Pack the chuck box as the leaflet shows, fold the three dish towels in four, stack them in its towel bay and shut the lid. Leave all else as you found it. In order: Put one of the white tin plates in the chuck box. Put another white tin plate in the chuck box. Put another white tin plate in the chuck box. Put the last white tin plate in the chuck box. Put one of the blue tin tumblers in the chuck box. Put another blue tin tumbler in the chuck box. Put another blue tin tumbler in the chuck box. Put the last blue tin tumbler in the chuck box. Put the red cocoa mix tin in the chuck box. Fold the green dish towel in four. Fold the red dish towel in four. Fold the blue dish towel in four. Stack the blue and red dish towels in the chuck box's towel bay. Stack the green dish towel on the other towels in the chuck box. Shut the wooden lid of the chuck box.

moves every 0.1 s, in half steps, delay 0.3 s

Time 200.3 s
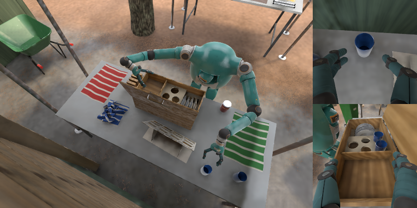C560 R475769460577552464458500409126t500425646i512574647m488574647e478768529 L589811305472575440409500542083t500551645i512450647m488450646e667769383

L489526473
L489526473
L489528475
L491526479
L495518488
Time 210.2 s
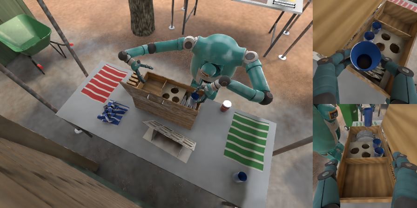C560 R475754460577552464458500409126t500425646i512574647m488574647e480749529 L563759410433574495493500600056t500539645i512465647m488465646e670738391

L431504554500518500500
L430512551499516502500
L445530540500510503500
L464548524
L483554511
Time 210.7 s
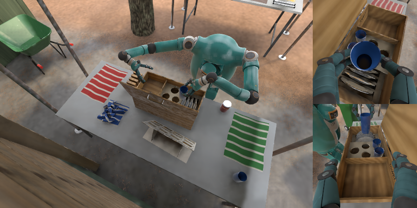C560 R475754460577552464458500409126t500425646i512574647m488574647e480749529 L543760425434575507510500599056t500539645i512465647m488465646e649738393

L493550505500500500500
L500546500
L500544500
L502532501
hold
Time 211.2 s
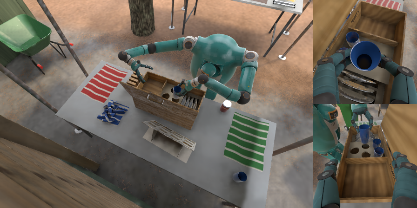C560 R475754460577552464458500409126t500425646i512574647m488574647e480749529 L534771431434574510515500599056t500539645i512465647m488465646e641744397

L500502500
hold
hold
L500502500
L500508497
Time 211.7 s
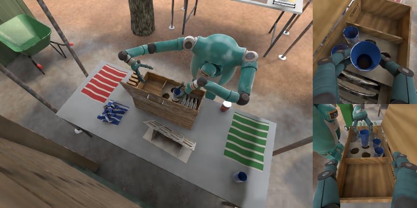C560 R475754460577552464458500409126t500425646i512574647m488574647e480749529 L534778431434574510515500599056t500539645i512465647m488465646e641748397

L498512496
L498512496498500499500
L497512497
L497512497
L497508497
hold
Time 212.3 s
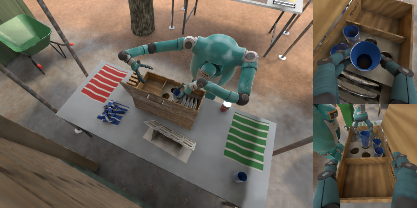C560 R475754460577552464458500409126t500425646i512574647m488574647e480749529 L534780431434574510515500599056t500539645i512465647m488465646e641750397

L500500500
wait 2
L503500500
hold
L503500500
L503502500
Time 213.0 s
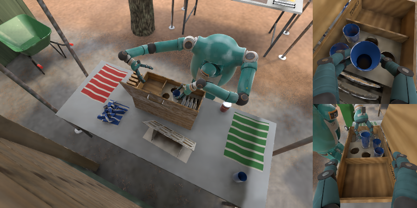C560 R475754460577552464458500409126t500425646i512574647m488574647e480749529 L533782430434575509515500599056t500539645i512465647m488465646e641750398

L503504500
L500508500
L500510500
L500510500
L500508500
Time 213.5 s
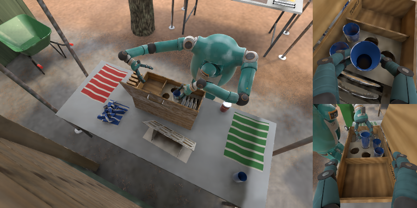C560 R475754460577552464458500409126t500425646i512574647m488574647e480749529 L534783430434575509515501599056t500539645i512465647m488465646e642751398

L500508500
L500506500
hold
hold
L500500500
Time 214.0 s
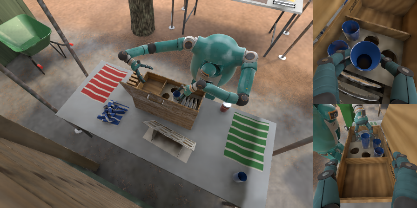C560 R475754460577552464458500409126t500425646i512574647m488574647e480749529 L534785430434575509515500599056t500539645i512465647m488465646e642752398

L500506500
L500514500
L500518500
L502518501
L502518501
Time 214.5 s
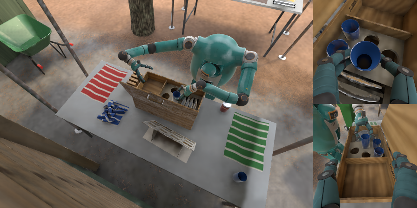C560 R475754460577552464458500409126t500425646i512574647m488574647e480749529 L534787430434575509515500599056t500539645i512465647m488465646e642753398

L500518500
L498518499
L500518500
L500518500
L500518500
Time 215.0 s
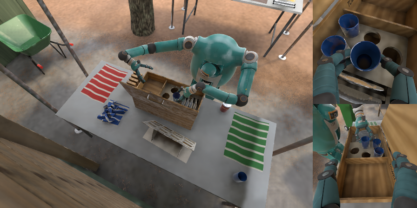C560 R475754460577552464458500409126t500425646i512574647m488574647e480749529 L534792430434575509515500599056t500539645i512465647m488465646e643756399

L500516500
L502516501
hold
L500502500
hold
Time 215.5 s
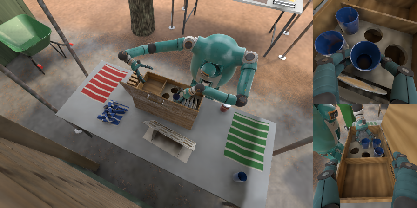C560 R475754460577552464458500409126t500425646i512574647m488574647e480749529 L534797430434575509515500599056t500539645i512465647m488465646e643758399

hold
Lt500486498i500511498m500511498
Lt500495500i500504500m500504500
Lt500501500i500499500m500499500
Lt500502500i500498500m500498500
Lt500503500i500497500m500497500
Lt500504500i500496500m500496500
Lt500504500i500494500m500495500
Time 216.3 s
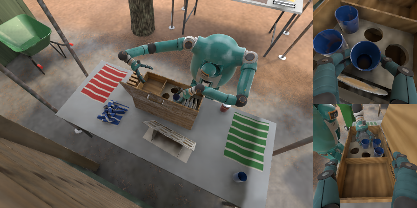C560 R475754460577552464458500409126t500425646i512574647m488574647e480749529 L534797430434575509515500599059t500541646i512464647m488464647e643759400

Lt500501500i500496500
Lm500497500
hold
hold
L503484500
L508468499
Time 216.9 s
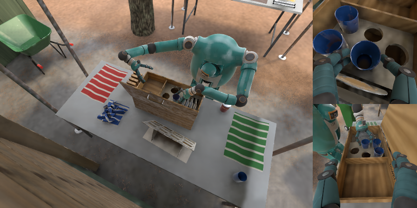C560 R475754460577552464458500409126t500425646i512574647m488574647e480749529 L534797430434575509515500599069t500544646i512458647m488458647e643759400

L510462498
L510464498
L508462499
L510464498
L507478498
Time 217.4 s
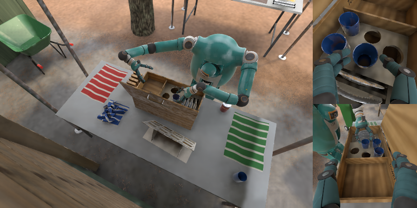C560 R475754460577552464458500409126t500425646i512574647m488574647e480749529 L536791430434575509515501599069t500544646i512458647m488458647e644756398

hold
hold
hold
L531482479500490500500t500504500i500495500m500496500
L563466456500480500500t500507500i500492500m500492500
L576460447500476500500
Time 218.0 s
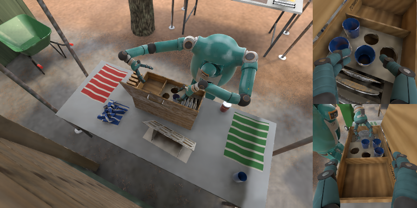C560 R475754460577552464458500409126t500425646i512574647m488574647e480749529 L537785430434575509515500599069t500544646i512458647m488458647e645752397

L575462448501478498500
L575462448501478498500
L575464448500476500500
L575470445500474500500
L574478440501474498500e577474499
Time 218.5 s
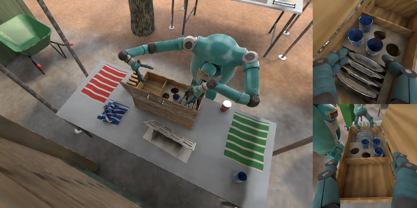C560 R475754460577552464458500409126t500425646i512574647m488574647e480749529 L552777419433574499499500600082t500550646i512451647m488451647e660748393

L571488434501472498500e576478504
L568498432500468500500e570486510
L568502432500468500500
L569506430500468500500
L568508429500468497500
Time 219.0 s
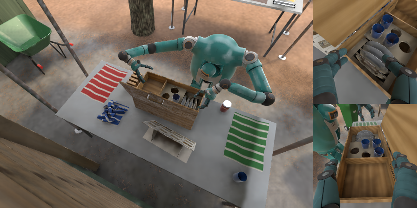C560 R475754460577552464458500409126t500425646i512574647m488574647e480749529 L572770403435574483474500597083t500551646i512451647m488450647e681742392

L568506429500468497500
L568506429500468500500
L568506429500466500500
L568504429498466499500
L567506431498468499500
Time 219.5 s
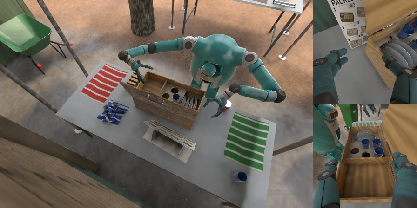C560 R475754460577552464458500409126t500425646i512574647m488574647e480749529 L591771384444575465447500585083t500551646i512451647m488450647e698739397

L565508429500468500500
L563510425500468500500
L559516421500472500500
L553520419498474499500e510496506
L548522418498474499500
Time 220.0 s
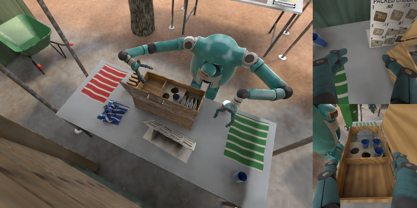C560 R475754460577552464458500409126t500425646i512574647m488574647e480749529 L610772364457574449424500565083t500551646i512451647m488450647e709737402

L546524418500476500500
L544528417500478500500
L545526415498476499500
L545524415498476499500
L545524415500476500500
